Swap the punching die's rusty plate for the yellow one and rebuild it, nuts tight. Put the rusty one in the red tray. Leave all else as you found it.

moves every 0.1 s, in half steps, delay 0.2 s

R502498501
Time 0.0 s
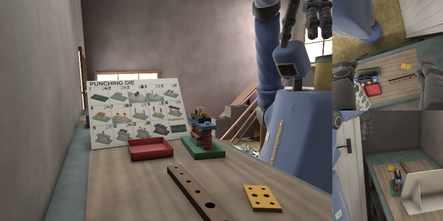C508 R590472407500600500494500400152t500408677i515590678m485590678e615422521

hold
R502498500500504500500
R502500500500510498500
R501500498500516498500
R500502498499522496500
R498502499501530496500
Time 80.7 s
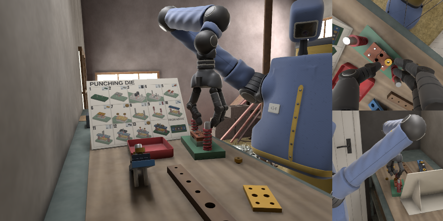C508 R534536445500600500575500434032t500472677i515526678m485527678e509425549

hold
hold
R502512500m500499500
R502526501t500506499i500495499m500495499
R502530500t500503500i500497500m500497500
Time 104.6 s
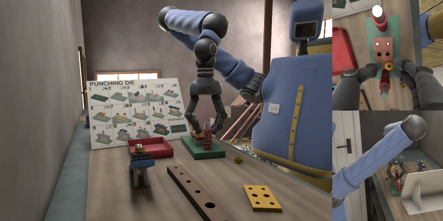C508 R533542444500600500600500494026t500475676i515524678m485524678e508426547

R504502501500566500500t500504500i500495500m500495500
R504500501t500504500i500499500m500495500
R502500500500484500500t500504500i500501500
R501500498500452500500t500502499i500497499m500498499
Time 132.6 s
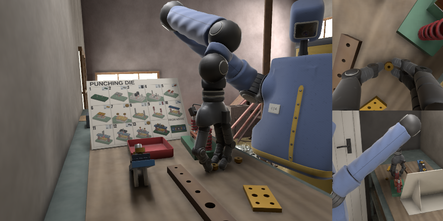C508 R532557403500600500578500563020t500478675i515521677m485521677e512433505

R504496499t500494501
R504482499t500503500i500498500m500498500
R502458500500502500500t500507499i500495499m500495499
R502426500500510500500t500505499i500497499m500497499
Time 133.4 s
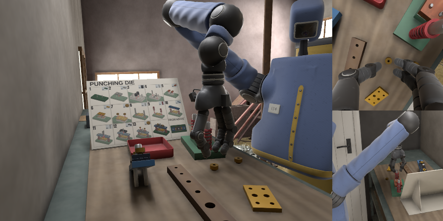C508 R532544404500600500582500557031t500472676i515526677m485526677e516426509

R498432550502520500500
R500460576500520500500e494482576
R499482597500520500500
R497494608502520500500
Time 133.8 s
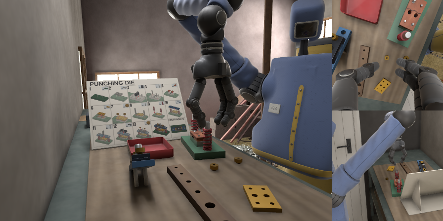C508 R532525409500600500589500545043t500467677i515532678m485532678e520418518

R497498608502520500500
R499500605502522500500e492498601
R500506601502520500500e513480598
R500522586502518500500e507492579
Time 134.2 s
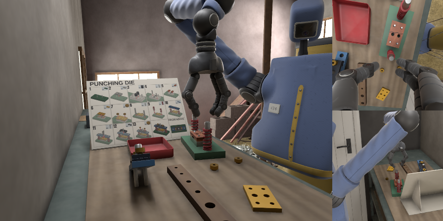C508 R531523431500600499595501531043t500466677i515532678m485532678e515418539

R502542565502516500500e486516553
R499554537502512500500e475530523
R499552515502506500500e474528502
R502538501e480522495
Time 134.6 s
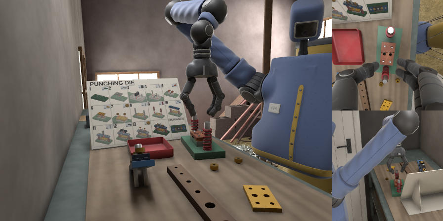C508 R531528449500600499598501517043t500466677i515532678m485532678e516417557

R506522499
hold
hold
R502498500
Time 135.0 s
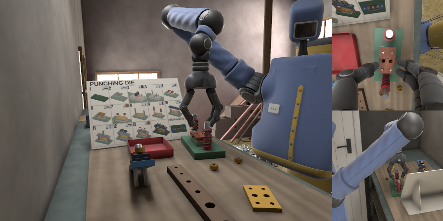C508 R530537451500600500599500515043t500466677i515532678m485532678e512421556

hold
hold
hold
R501508498
R501518498
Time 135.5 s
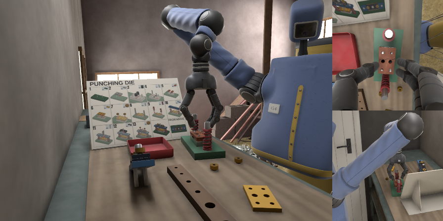C508 R531537451500600500599500515043t500466677i515532678m485532678e512421556

R501524498
R504524499
R504518499
R504512499
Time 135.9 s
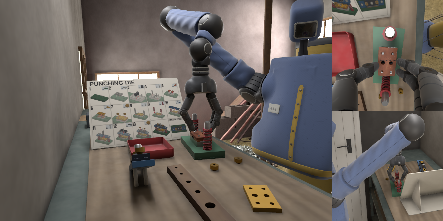C508 R530541451500600500599500515043t500466677i515532678m485532678e510423555

hold
hold
Rt500504500i500496500m500495500
R502498500t500505500i500495500
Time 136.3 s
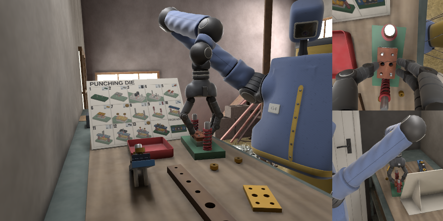C508 R531544451500600500599500515043t500466677i515532678m485532678e509425554

Ri500495500m500495500
Rt500505500i500495500m500495500
R504500499500502500500t500505500i500495500m500494500
Rt500505500i500495500m500494500
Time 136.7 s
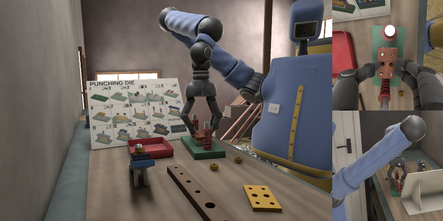C508 R530543451500600500599500515036t500470677i515529678m485528678e509425554

Rt500505500i500495500m500494500
Rt500501500i500494500m500494500
Rt500507498i500495498m500494498
Rt500519493i500486495m500486495
Rt500530487i500478491m500477491
Rt500532485i500475490m500475490
R502500500
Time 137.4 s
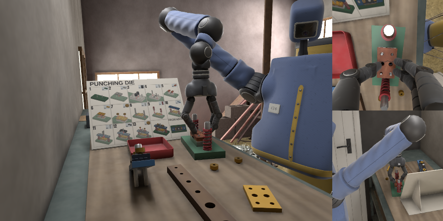C508 R531543451500600500599500514029t500473677i515525679m485525679e509425554

R502496500
R502492500
hold
R502492500
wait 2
R502488500e505492505
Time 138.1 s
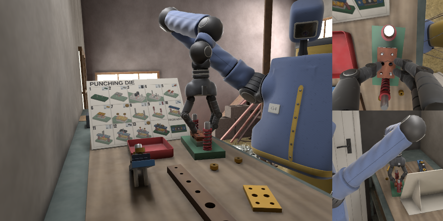C508 R531543451500600500599500514029t500473677i515525679m485525679e509425554

R502478500
R501468498
R501460498
R502440500
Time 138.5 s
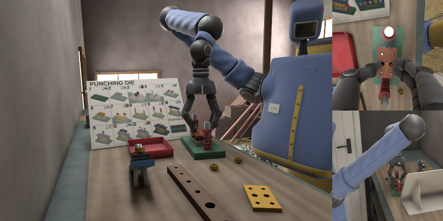C508 R531541451500600500599500514029t500473677i515525679m485525679e510423555

R498424499e530470522
R485422496500498500500e531470517
R463436493500496500500e523478511
R435460487500494500500
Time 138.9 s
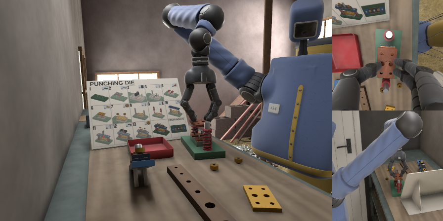C508 R530530451500600500599500514029t500473677i515525679m485525679e515418558

R411482482500494502500
R401494481500494502500e491508482
R398498480500494502500e490508478
R399498481500494502500e490508476
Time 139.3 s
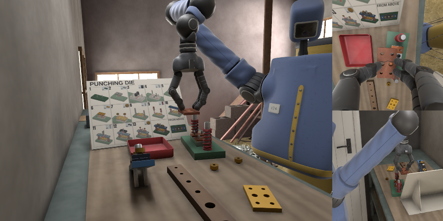C508 R517521449500600500598500518029t500473677i515525679m485525679e517416559

R401498483500494502500e491508471
R412506484499494502500e487512472
R429520486499494504500e484518475
R453544491501494504500e474528479
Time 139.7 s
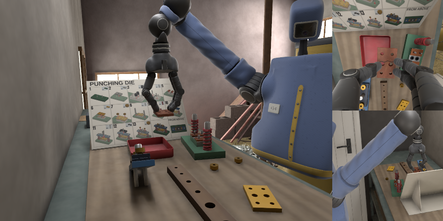C508 R495521446501600500597499522029t500473677i515525679m485525679e515417553

R476564495500494502500e470536487
R493566496e470534495
R501556498499496502500e475530498
R504538499e481522498
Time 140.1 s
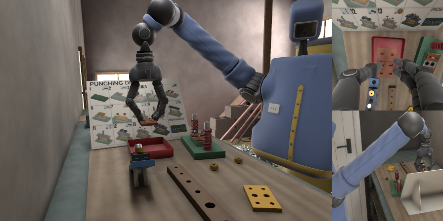C508 R483530444501600501596499526029t500473677i515525679m485525679e511422549

R504524501
R504506499
hold
hold
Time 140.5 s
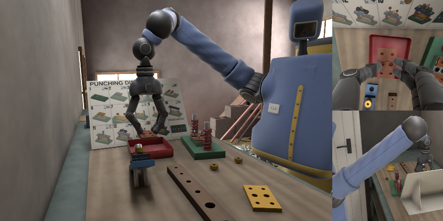C508 R483540444500600500596500528029t500473677i515525679m485525679e507427549

hold
hold
R501508504500502500500
R499524506500504500500
R499542506500504500500
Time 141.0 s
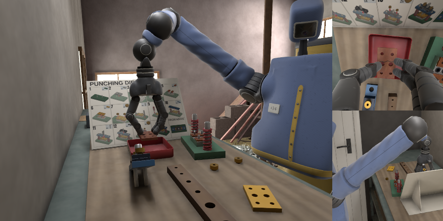C508 R483541444500600500596500528029t500473677i515525679m485525679e507427549

R501550504
R502544501500502500500
R504528501e488516495
R504514499
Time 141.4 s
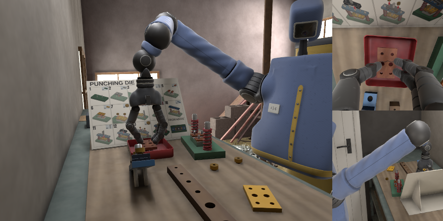C508 R483551445500600500597500526029t500473677i515525679m485525679e503432549

R504506499
R502502500
hold
hold
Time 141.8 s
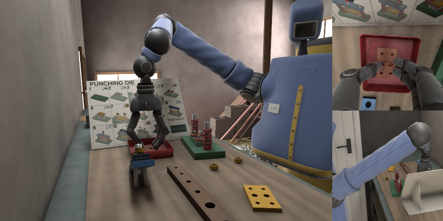C508 R483554445500600500597500525029t500473677i515525679m485525679e502434549

hold
R504502499t500529487i500478491m500477491
Rt500515494i500490496m500489496
Rt500498499i500503499m500503499
Rt500492500i500508500m500508500
Rt500491500i500509500m500509500
Rt500490500i500509500m500510500
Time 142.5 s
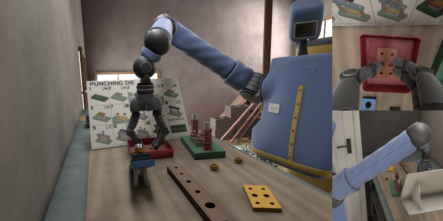C508 R483554445500600500597500525030t500473677i515525678m485525678e502434549

Rt500492501i500503500m500504500
Rt500495500m500501500
R502488500t500502500i500498500m500497500
R502472500t500514497i500491498m500490498
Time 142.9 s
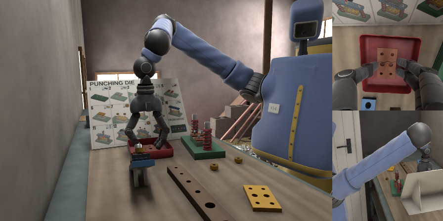C508 R483555445500600500597500525049t500463676i515534678m485535678e502434549

R504446499t500505500i500498500m500498500
R504418499500504500500t500509498i500492498m500492498e528464506
R507398494500506500500t500496501i500503501m500503501
R513392486500506502500t500497501
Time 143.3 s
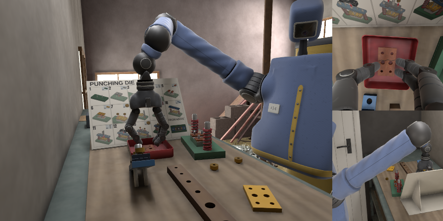C508 R483550445500600500597500525036t500471675i515529677m485529677e503432550

R526406471502508501500
R543426450502508500500e530466456
R560452432502508500500e525474440
R569474421500508500500e516488432
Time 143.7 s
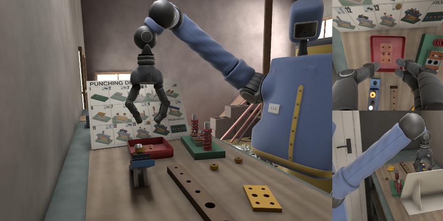C508 R485529442500600499598501521041t500468676i515531678m485531678e511422549

R573492418500508500500e509498428
R573498418500508500500e509504426
R573498418500508500500e511504425
R575498418500508498500e515506424
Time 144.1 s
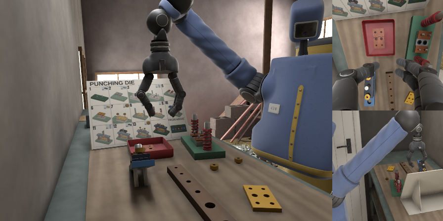C508 R498522427500600500599500515042t500467676i515532678m485531678e516418535

R574498416500508498500
R574498416498508500500
R574498416498508500500
R573498418500508500500e530504421
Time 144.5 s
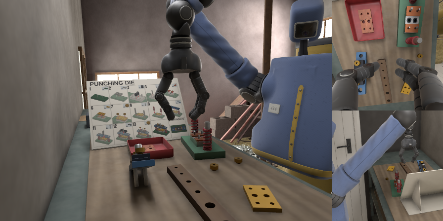C508 R513522409500600501600500509042t500467676i515532678m485531678e520418518

R573500418500508500500e553486421
R574498416498508500500e558486424
R575498418498506499500e547502423
R573500418500506498500
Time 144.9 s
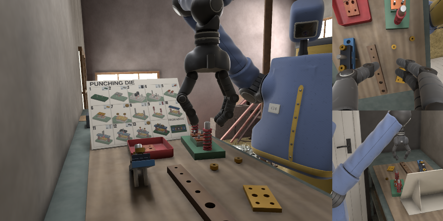C508 R528522391500600501600500502042t500467676i515532678m485531678e528417501

R567512422500508500500
R566530424498508500500
R557552437498508500500
R539572458498508500500
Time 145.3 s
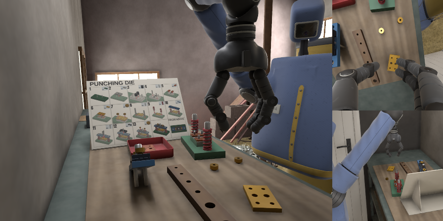C508 R543523374500600501600500497042t500467676i515532678m485532678e538419484

R521576478498506499500e479546466
R509568494498506499500
R502550500
R502534501
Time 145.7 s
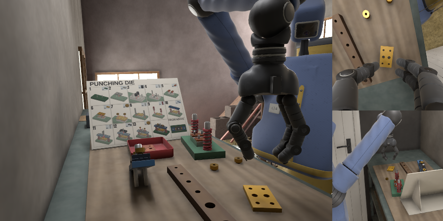C508 R551537364500600501600500492042t500467676i515532678m485532678e538428472

R502518501
hold
hold
hold
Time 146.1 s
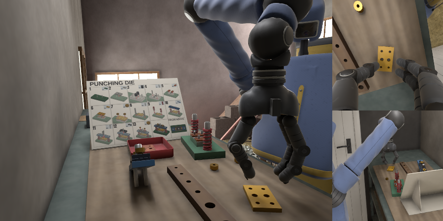C508 R551545363500600500600500490042t500467676i515532678m485532678e535432471

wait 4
R500498502
hold
hold
hold
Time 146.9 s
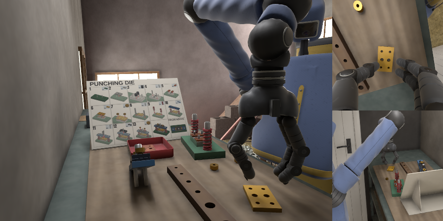C508 R551546364500600500600500490042t500467676i515532678m485532678e535432471

R498514500
R496530501500502500500
R496542501
R496540501
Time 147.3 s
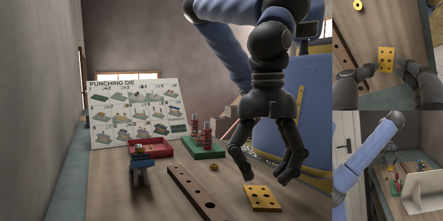C508 R551548364500600500599500490042t500467676i515532678m485532678e534433471

R499530502
R502518501
hold
hold
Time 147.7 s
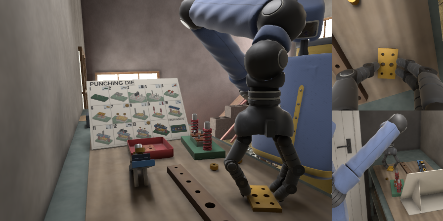C508 R550556364500600500599500489042t500467676i515532678m485532678e531438469

R502502500t500504500i500496500
hold
Rt500505500i500501500
Rt500505500i500501500
Rt500505500
Rt500505500
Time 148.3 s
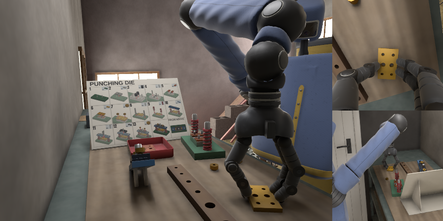C508 R550556364500600500599500489040t500469677i515532678m485532678e531438469

Rt500506500
hold
Rt500507500
R504502501500500500500t500507499
Rt500507499i500499500m500499500
Rt500508499
hold
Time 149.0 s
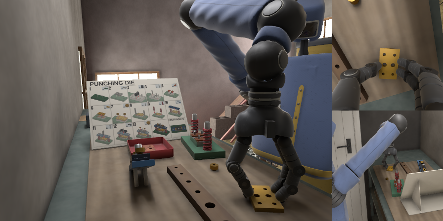C508 R550555364500600500599500489038t500473678i515534678m485534679e531438469

Rt500508499
Rt500508499
Rt500507499
Rt500506499
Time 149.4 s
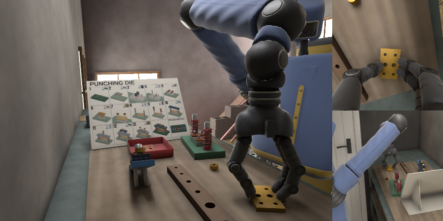C508 R550555364500600500599500489035t500478677i515535679m485535679e531438469

Rt500505498i500495499m500495499
Rt500516493i500486496m500485496
Rt500526486i500477493m500477493
Rt500530484i500474492m500474492
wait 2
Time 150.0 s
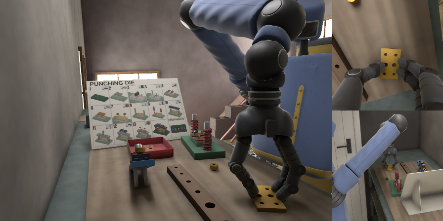C508 R550555364501600500599499489030t500482677i515534678m485534678e531438469

R502494501
R502476501e513484501
R502442500500498502500
R502410501500496502500
R502392501500494500500
R501390504500494500500
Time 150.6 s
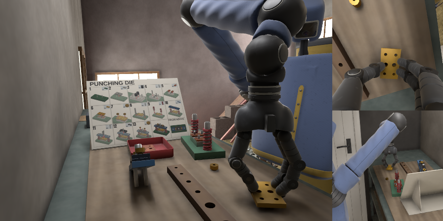C508 R550551364500600500599500490030t500482677i515534678m485534678e533435470

R497400515500494500500e533448527
R495414530500494500500e522450538
R488440559500494500500e494462559
R482466585500494500500e469472575
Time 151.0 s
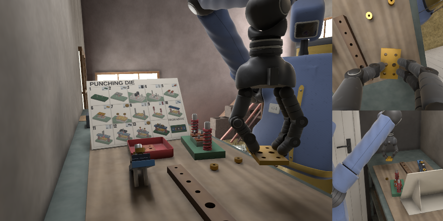C508 R549529365500600500600500494030t500482677i515534678m485534678e540423476

R476486603500494500500e454480589
R477494607502492500500e450484592
R479496608502492500500e455490593
R479496606502494500500e460490596
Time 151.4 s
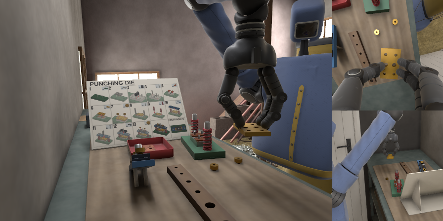C508 R546521381500600499600500498030t500482677i515534678m485534678e535416492

R479496606502494500500e464492597
R479496606502492500500e466494597
R477498607502492500500e468498598
R476498605502494500500e475498599
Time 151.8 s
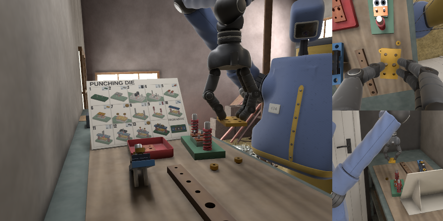C508 R541521404500600499600500504030t500482677i515534678m485534678e527413513

R478498604502494500500e479500600
R478496604502494500500e481502601
R478498604502492500500e483506601
R479506600502494500500e486510596
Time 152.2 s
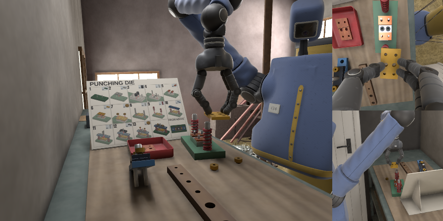C508 R536521426500600499600500509030t500482677i515534678m485534678e521413535

R483526582502496500500
R489546558502496500500
R495556530
R498554511e477524497
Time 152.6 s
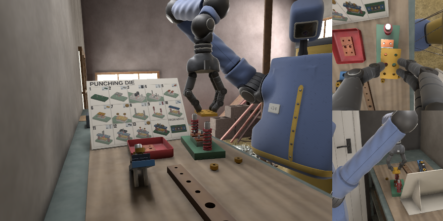C508 R531523447500600499599500513030t500482677i515534678m485534678e518415555

R502538501
R504522501
R504508501
hold
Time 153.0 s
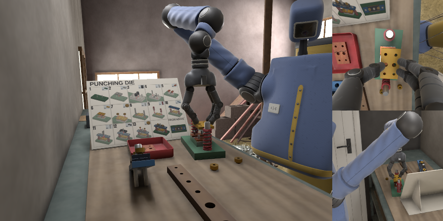C508 R530535451500600500599500515030t500482677i515534678m485534678e513420557

hold
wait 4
R503496497
hold
hold
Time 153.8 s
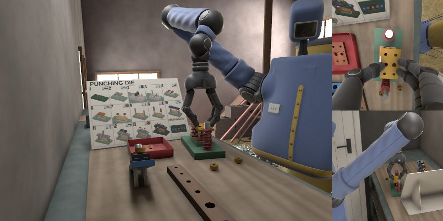C508 R530537451500600500599500515030t500482677i515534678m485534678e512421556

hold
R494502499
R487510497
R489512497
